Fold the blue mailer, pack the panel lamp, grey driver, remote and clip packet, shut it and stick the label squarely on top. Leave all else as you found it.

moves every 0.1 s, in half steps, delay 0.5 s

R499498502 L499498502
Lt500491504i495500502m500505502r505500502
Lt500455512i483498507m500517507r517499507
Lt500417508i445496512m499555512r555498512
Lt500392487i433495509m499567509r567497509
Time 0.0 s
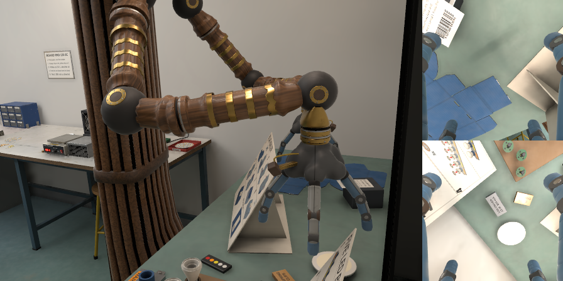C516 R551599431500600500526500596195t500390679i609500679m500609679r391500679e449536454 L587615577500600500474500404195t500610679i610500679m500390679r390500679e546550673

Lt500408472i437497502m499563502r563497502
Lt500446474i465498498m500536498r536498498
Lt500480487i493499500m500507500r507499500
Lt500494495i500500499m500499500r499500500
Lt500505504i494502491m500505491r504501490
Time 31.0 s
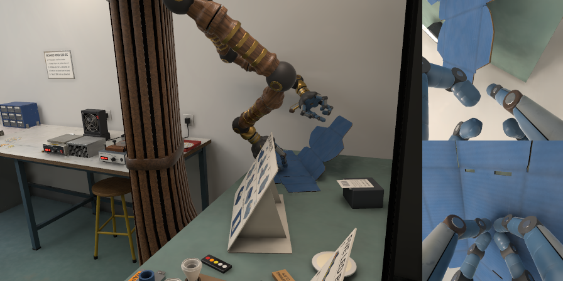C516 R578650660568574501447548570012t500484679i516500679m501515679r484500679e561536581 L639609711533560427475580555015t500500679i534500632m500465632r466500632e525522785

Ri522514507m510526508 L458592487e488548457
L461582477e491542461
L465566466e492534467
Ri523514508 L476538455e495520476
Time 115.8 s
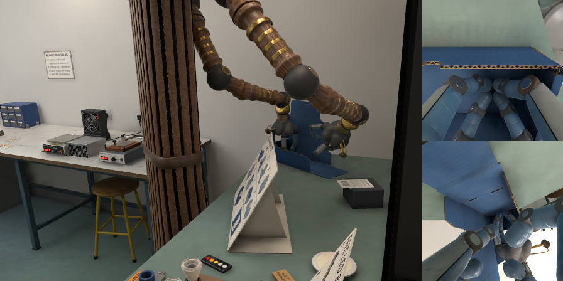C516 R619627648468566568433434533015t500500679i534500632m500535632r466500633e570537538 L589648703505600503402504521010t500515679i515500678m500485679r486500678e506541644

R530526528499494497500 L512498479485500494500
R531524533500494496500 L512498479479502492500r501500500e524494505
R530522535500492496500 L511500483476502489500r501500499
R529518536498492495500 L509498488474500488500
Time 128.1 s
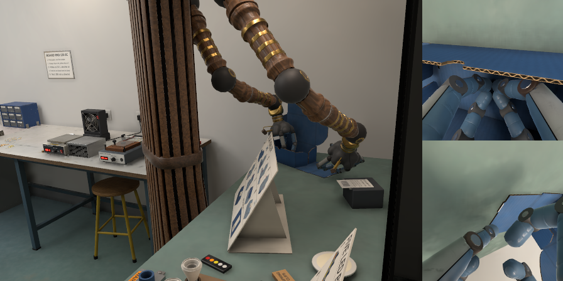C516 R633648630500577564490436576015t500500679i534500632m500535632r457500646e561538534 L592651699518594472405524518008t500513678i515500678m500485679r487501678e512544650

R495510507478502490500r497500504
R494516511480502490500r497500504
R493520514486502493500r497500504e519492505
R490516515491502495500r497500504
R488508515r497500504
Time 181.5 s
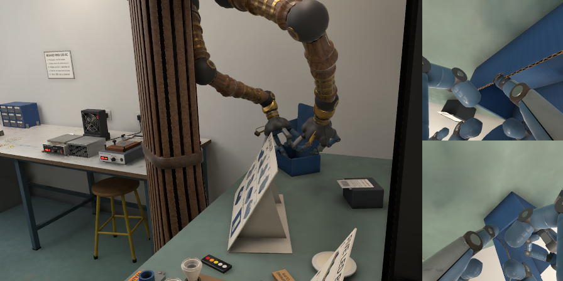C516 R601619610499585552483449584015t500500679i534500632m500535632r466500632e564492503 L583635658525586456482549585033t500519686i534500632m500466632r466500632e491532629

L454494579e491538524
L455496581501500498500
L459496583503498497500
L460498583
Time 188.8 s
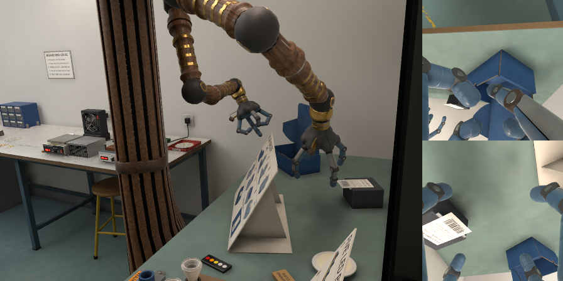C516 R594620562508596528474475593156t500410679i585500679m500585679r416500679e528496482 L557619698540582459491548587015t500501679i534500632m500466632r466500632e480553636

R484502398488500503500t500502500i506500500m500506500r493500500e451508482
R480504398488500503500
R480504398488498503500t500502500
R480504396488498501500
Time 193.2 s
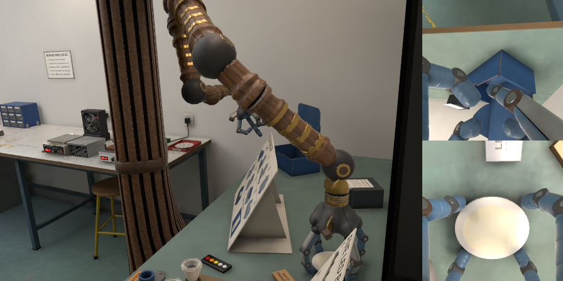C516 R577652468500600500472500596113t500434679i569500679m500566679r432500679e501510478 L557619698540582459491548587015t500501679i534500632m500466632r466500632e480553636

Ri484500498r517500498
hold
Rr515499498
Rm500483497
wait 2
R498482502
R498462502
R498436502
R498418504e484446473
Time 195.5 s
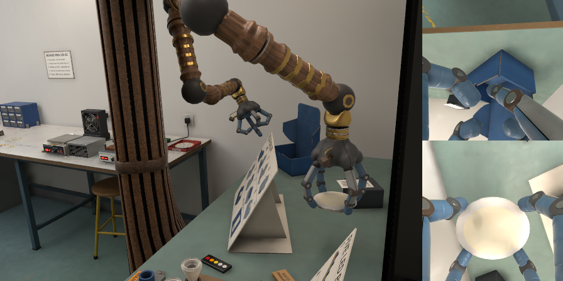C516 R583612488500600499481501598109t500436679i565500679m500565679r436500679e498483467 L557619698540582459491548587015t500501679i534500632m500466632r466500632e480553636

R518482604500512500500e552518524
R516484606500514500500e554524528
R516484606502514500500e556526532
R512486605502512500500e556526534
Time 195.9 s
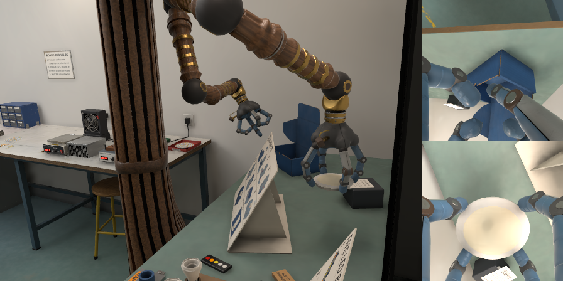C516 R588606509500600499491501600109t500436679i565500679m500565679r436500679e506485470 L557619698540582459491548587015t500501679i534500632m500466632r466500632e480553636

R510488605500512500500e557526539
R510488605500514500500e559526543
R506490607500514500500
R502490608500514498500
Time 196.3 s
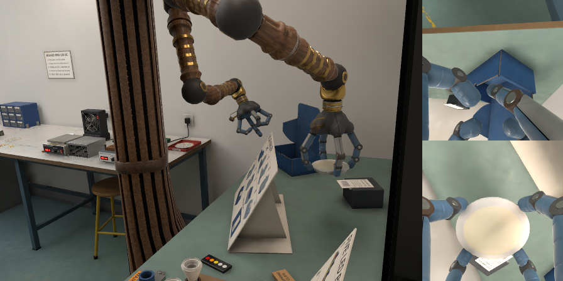C516 R593603532500600499501501600109t500436679i565500679m500565679r436500679e518488475 L557619698540582459491548587015t500501679i534500632m500466632r466500632e480553636

R496492600502512498500i485499497m499484497r515501497
R495494562502508500500
hold
R498498500
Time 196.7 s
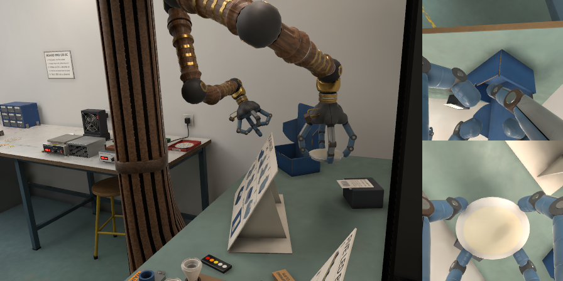C516 R596601555500600500512500599109t500436679i565500679m500565679r436500679e531494483 L557619698540582460491548588015t500501679i534500632m500466632r466500632e480553636

hold
hold
hold
R490500547500506500500
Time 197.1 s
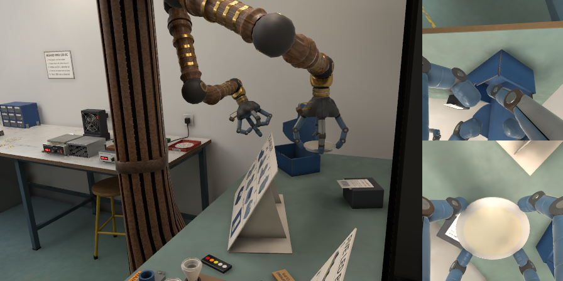C516 R596600574500600500520500598109t500436679i564500679m500565679r436501679e540500492 L557619698540582459491548587015t500501679i534500632m500466632r466500632e480553635

R483504591498514500500e542528551
R478518607498516500500e547540566
R478532601500516500500e535548565
R477544592500516498500
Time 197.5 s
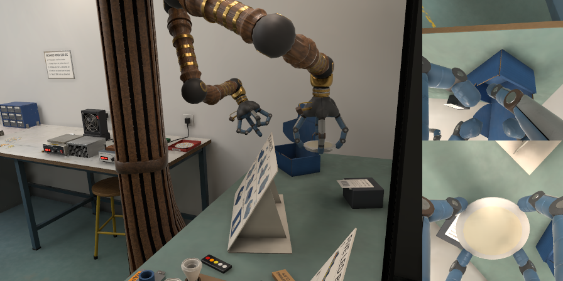C516 R596600574500600500521500598109t500436679i564500679m500565679r436501679e540500492 L557619698540582460491547588015t500501679i534500632m500466632r466500632e480552635

R475550588500516498500
R473554588500516500500
R475554588500514500500i486500498r515499498 L498500502498498500500
R477548590502512498500e514548575 L501500510492486503500e493510513
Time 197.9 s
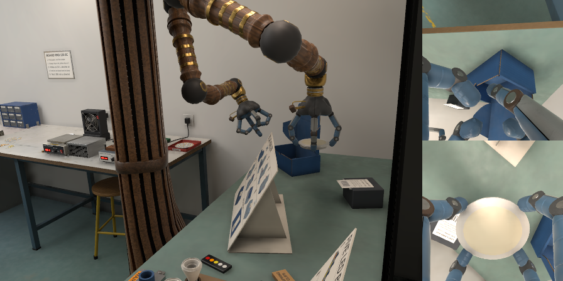C516 R595601586500600500527500596109t500436679i564500679m500565679r436501678e546505501 L557619698540582460491548588015t500501679i534500632m500466632r466500632e480552635

R477540594502510498500e516540577 L503500518486474505500e480518525
R476526598500506498500 L502500520481470507500e476520528
R478514605 L505502516481470507500e476520528
R486504605 L507502517481468507500e476518528
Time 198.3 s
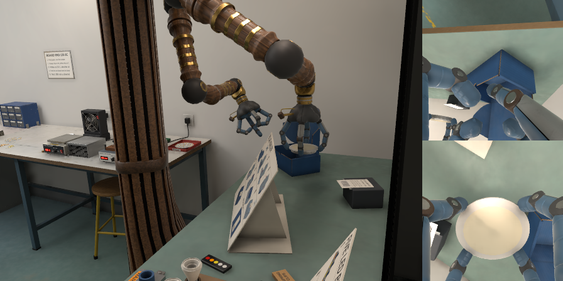C516 R589613609499600499541501591109t500436679i564500679m500565679r436501678e551518516 L557619698540582460491547588015t500501679i534500632m500466632r466500632e480552635

R494500604 L507502515479470506500e476518528
R508500603 L507502513479470506500e484514527
R522504600 L511504513477470506500e490514523
R541516587 L515506513476472504500e496514528
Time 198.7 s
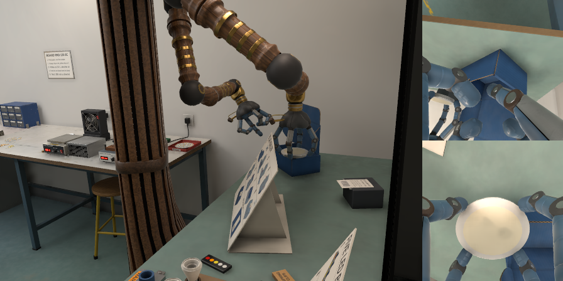C516 R585622629499600499547501588109t500436679i564500679m500565679r435500679e554527534 L558619700543580459475555580015t500501679i534500632m500466632r466500632e476555639

R552530574 L523508508476478504500e504514530
R540548547 L547514488478490502500e496520550
R520564522 L569524465480502496500e496524558
R508568507m501484498r516501498 L564534455486506495500
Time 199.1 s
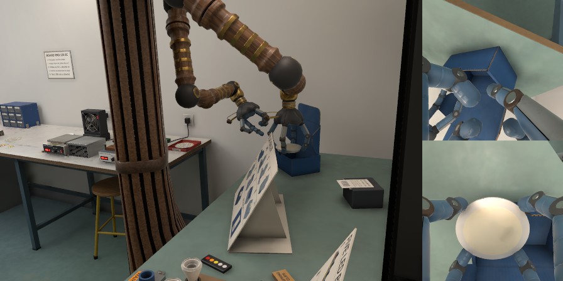C516 R583623650500600499547501588109t500436679i564500679m500565679r435500679e560530555 L560620703548577458457562565015t500501679i534500632m500466632r466500632e472559645

R502560500 L546538455492504495500
R500548498502502498500 L526538470
R500538496 L511538485
R498534498 L502538494e505502508
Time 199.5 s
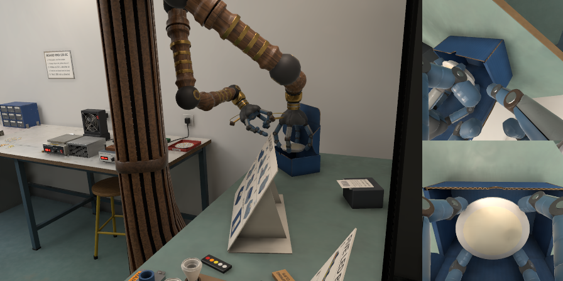C516 R593631669499600499547502588109t500436679i564500679m500565679r435500679e563529575 L567622704552571452444571543015t500501679i534500632m500466632r466500632e471562652

R498532498 L498538498e507502509
R498520498 L500528498t500507504
Lt500509506
Lt500515510
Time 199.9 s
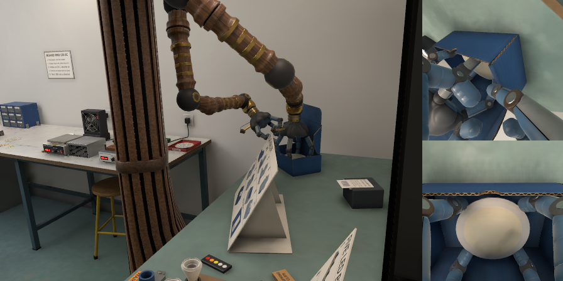C516 R594644670500600500548501588109t500436679i565500679m501565679r436501679e559534581 L578630696552565445446575539015t500501679i534500632m500466632r466500632e471565659

Lt500517512
Rt500508499i489500498m499488498r511500498 Lt500520513
Rt500503500i496500500m500496500r504500500 Lt500524514
Rt500499500i501500500m500501500r499500500 Lt500528516
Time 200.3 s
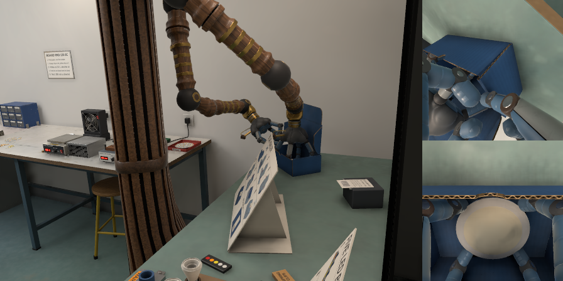C516 R594650670500600499548501588109t500436679i565500679m501565679r436501679e557535584 L578636695553565445447576539000t500486669i534500632m500466632r466500632e472565660

Rt500499500i501500500m500501500r499500500 Lt500529516
Rt500499500i501500500m500501500r499500500 Lt500531517
R498492500 Lt500532517
R498484500 Lt500534517
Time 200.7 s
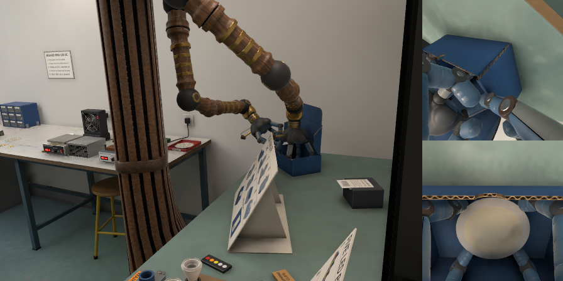C516 R594651670500600499548501588109t500436679i565500679m501565679r436501679e557535584 L578637695553565446447576539000t500484669i534500632m500466632r466500632e472565660

R500474500 Lt500537518
R498466500e513486485 Lt500539518
R500458498 Lt500541519
R500448498 L498512496t500539518
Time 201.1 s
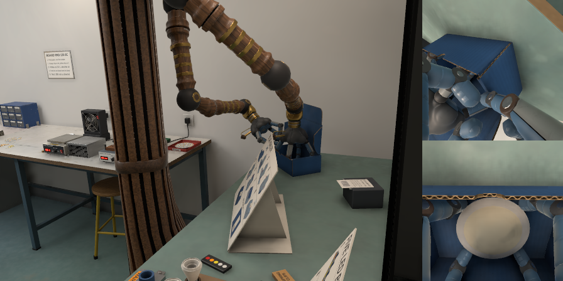C516 R594651670500600499548501588113t500434679i567500679m500567679r434500679e557535584 L579636695553565445447576539001t500486670i534500632m500466632r466500632e472565660

R498436500 L498496496t500541518
R496430500t500499500 L496478496t500543519
R496452500m500499500 L492466497t500544517
L488458505502500504500t500541514e503498492
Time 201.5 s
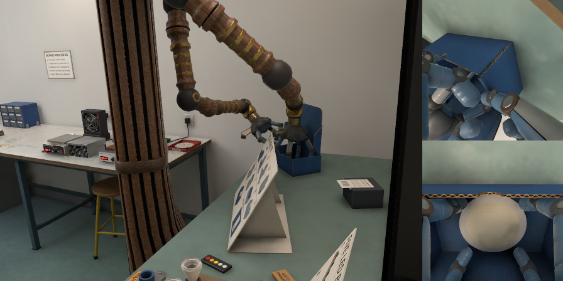C516 R594646670500600500548500588113t500434679i566501679m500567679r434500679e559534581 L579636695553565445448576538002t500488671i534500632m500466632r466500632e472565660

Re506492506 L480450529503498508500t500527509e504500502
L472446552507496515500t500515504e502506520
L467452570510494521500t500478494e503512538
L466464580512494525500t500468490e504516554
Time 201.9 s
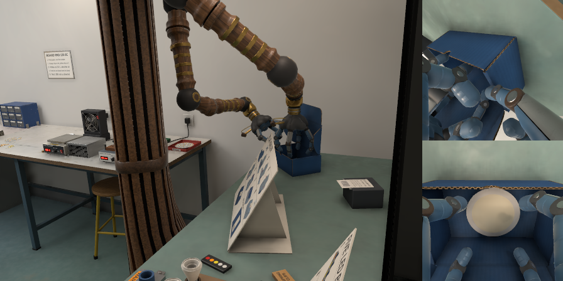C516 R594633669500600500548500588113t500434679i566500679m500567679r434500679e562531575 L579632695553565446447576539015t500500678i534500632m500466632r466500632e471565659

L465472586512494525500t500471490e503518568
L465478586514494525500t500485493e500518578
L467484586514494527500t500494497e499516586
L467488586514496527500e499514592
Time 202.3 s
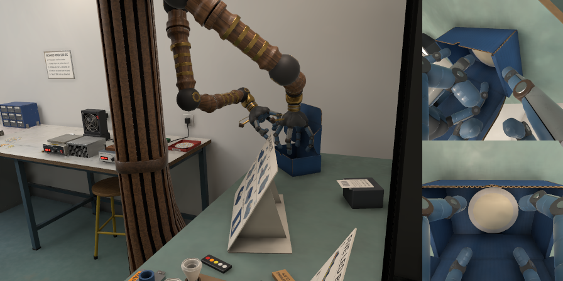C516 R594631669500600500548500588113t500434679i566500679m500566679r434500679e563530575 L576623699551568448443573539050t500536691i534500632m500466632r466500632e471565659

L467494586514496527500
L470494580514496525500
L480496549509498515500
L493498513
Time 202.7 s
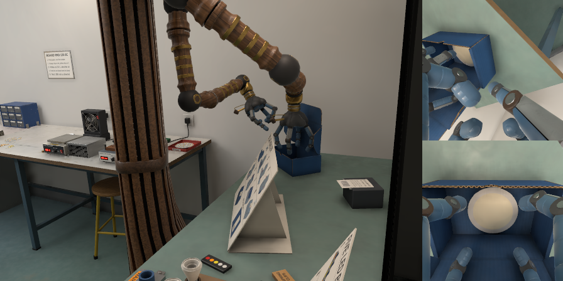C516 R594631670500600500548500588113t500434679i566500679m500566679r434500679e563530575 L568616720538583458428555542016t500502680i534500632m500466632r466500632e472568671

L498498496
hold
hold
hold
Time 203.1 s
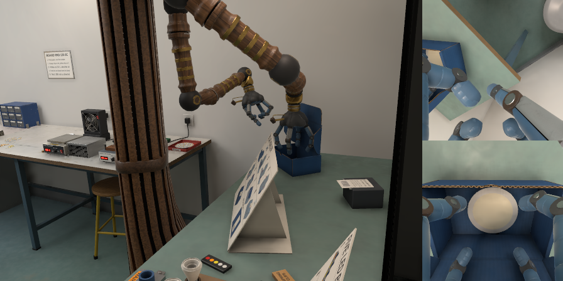C516 R594631670500600500548500588113t500434679i566500679m500566679r434500679e563530575 L562615737523592468418537544015t500500679i534500632m500466632r466500632e471570691

L498500498
R498500498 L498498496
R498500496 L498498494
hold
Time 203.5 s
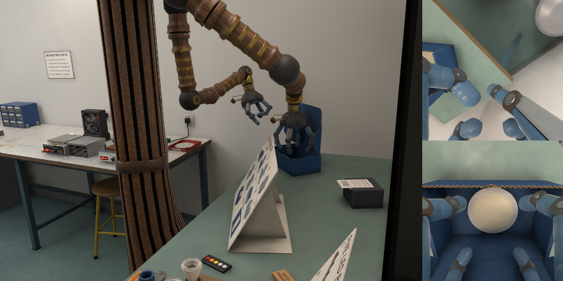C516 R594631670500600500548500588113t500434679i566500679m500566679r434500679e563530575 L560615741520593470416532544015t500500679i534500632m500466632r466500632e471571693

hold
hold
Lt500505502i501500505m500499505r499500505
Lt500532510i512500525m500488525r488500525
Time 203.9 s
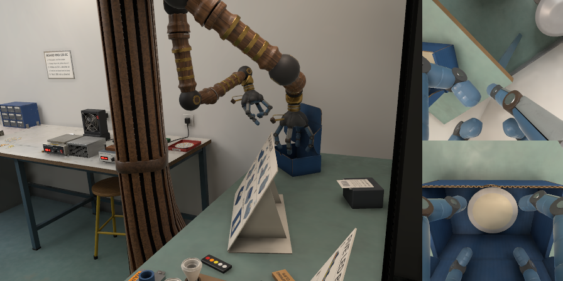C516 R594631670500600500548500588113t500434679i566500679m500566679r434500679e563530575 L560615741520593470416532544015t500500679i534500632m500466632r466500632e471571693

Lt500571510i540500544m500460544r460500544
Lt500586502i560500540m500440540r440500540
Lt500576490i557500522m500442522r443500522
hold
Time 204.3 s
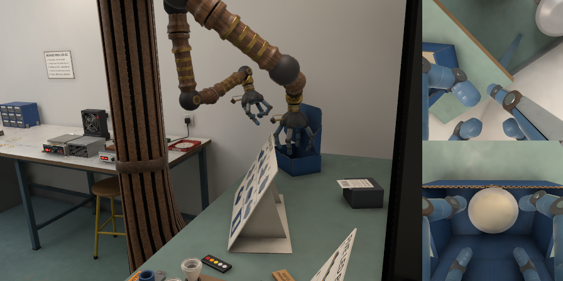C516 R594631669500600500548500588113t500434679i566500679m500566679r434500679e563530575 L560615741520593470416532544015t500500679i534500632m500466632r466500632e471571692

Lr486500499
Lt500506497i509500498m499492498r491500498
hold
hold
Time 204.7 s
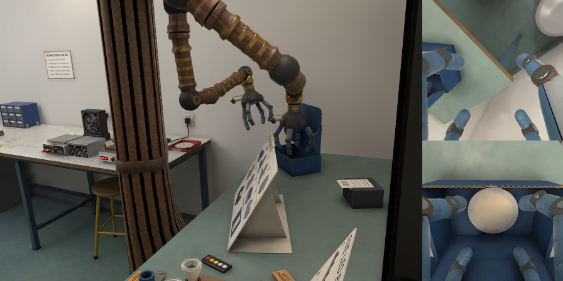C516 R594631669500600500548500588113t500434679i566500679m500566679r434500679e563530575 L560615741520593470416532544141t500579689i581500679m501419679r419500679e471571692

Lm500498500
R496496496t500502500i498500500m500498500r502500500 Lt500496500i498500500m500502500r501500500
R478478474t500508500i493500500m500492500r508500500 Lt500489500i492500500m500508500r507500500
R454458444m500493500r506500500 Lt500487500i488500500m500512500r512500500
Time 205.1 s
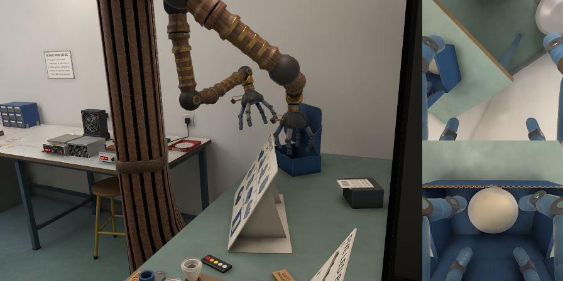C516 R594631669500600500548500588113t500434679i566500679m500566679r434500679e563530575 L560615741520593470416532544195t500609679i606500680m500394679r393500680e471571692

R450460416t500504499i494500499m500494499r506500499e487502403 Lt500490500i488500500m500512500r511500500
R462474401t500502499i499500499m500498499r502500499e482500398 Lt500493500i489500500m500512500r511500500
R478486392t500504500i495500500m500495500r505500500e479498402 Lt500495500i488500500m500512500r511500500
R492496391t500503500i496500500m500496500r504500500e477494406 Lt500495500i488500500m500512500r511500500
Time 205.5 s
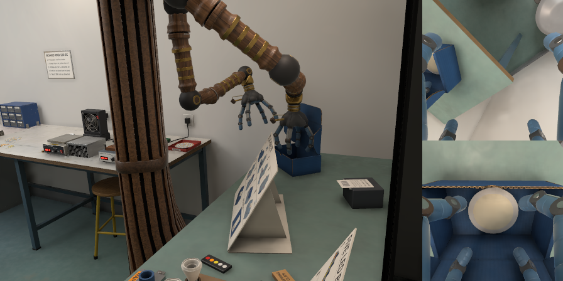C516 R593631669500600500548500588111t500435679i566500679m500566679r435500679e563530574 L560615741520593470416532544195t500607679i608500679m500392679r391500679e471571692

R506500390498502502500t500501500i500500501m500499500r501500500e475488410 Lt500494500i488500500m500512500r511500500
R512500391498506502500t500501500i499500500m500499500r501500500e473486414 Lt500493500i488500500m500512500r511500500
R516500391500522502500t500505499i494500499m500494499r506500499e464492419 Lt500492500i488500500m500512500r511500500
R520500391500540502500t500501500i499500500m500499500r501500500 Lt500491500i488500500m500512500r511500500
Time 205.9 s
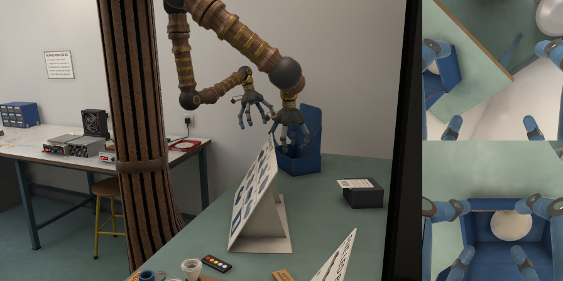C516 R584623651501600500548499588098t500441679i560500678m500559679r442500679e559531554 L560615740520593470416532544166t500594679i593500679m500408679r406500679e471570692

R524498398498554502500i499500500 Lt500491500i488500500m500512500r511500500
R521498407498562502500t500499500 Lt500491500i488500500m500512500r512500500
R521500415498564500500 Lt500491500i488500500m500512500r512500500
R518500419498562500500e450516466 Lt500490500i488500500m500512500r512500500
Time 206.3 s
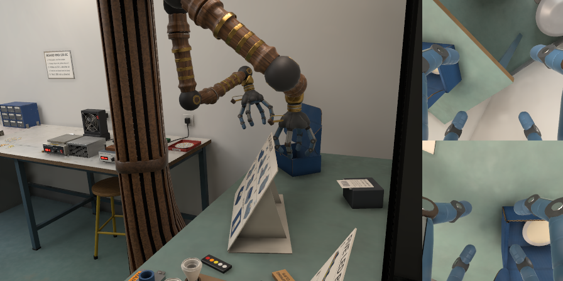C516 R586623627501600500552499586092t500444679i557500679m500556679r444500679e553529533 L560615740520593470416532544144t500586679i578500679m500423679r420500679e471570692

R516498419498562500500e452514470 Lt500489500i488500500m500512500r512500500
R516498419498564500500e450516474 Lt500488500i488500500m500512500r513500500
R517500415498564500500e448516476 Lt500488500i488500500m500512500r513500500
R515500409500562500500e446516478 Lt500488500i488500500m500512500r513500500
